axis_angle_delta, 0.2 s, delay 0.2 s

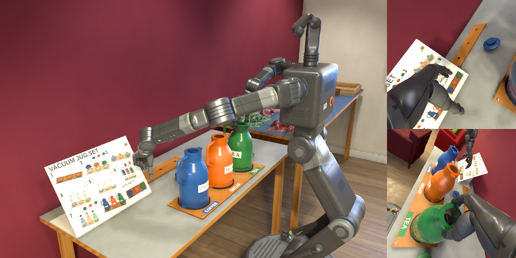R 324 18 250, 0 -1 -100, 30 95 -1, 66, tips 14 7 125, 24 88 125, 6 89 125, -10 42 56, -22 41 52. L 485 572 164, 0 0 -100, -86 51 0, 92, tips 15 6 125, 23 -101 125, 6 -100 125, -10 -41 66, -21 -39 59. Base. Camera -452 1506 811, 56 -76 -33, -81 -58 -2

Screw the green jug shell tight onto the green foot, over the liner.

right position: 0.0 0.1 -0.1; rotation: 0.01 -0.01 -1.00 42.0; gripper: 5.2; thumb: 0.5 4.5 -1.1; index: -0.3 -2.6 -0.3; middle: 0.0 -2.3 -0.5; ring: 0.0 0.2 -0.1; little: 0.0 0.1 -0.1
left position: 0.0 0.0 0.0; rotation: 0.59 0.80 0.12 0.1; gripper: 9.2; thumb: 0.0 0.0 0.0; index: 0.0 0.1 0.1; middle: 0.0 0.0 0.0; ring: 0.0 0.0 -0.1; little: 0.0 0.0 0.0
base: 0.0 0.0 0.0
